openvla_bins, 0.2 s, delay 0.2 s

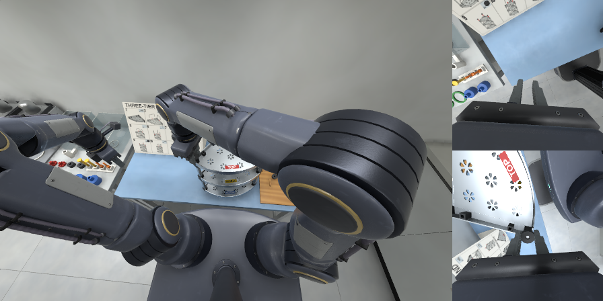R -108 22 519, 0 55 83, -32 79 -52, 26. L -446 50 629, 0 55 84, 82 48 -31, 20. Base. Camera 784, 0 -55 -83

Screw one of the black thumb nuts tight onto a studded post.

128 129 128 128 128 128 95 128 128 128 128 128 128 45 128 128 128
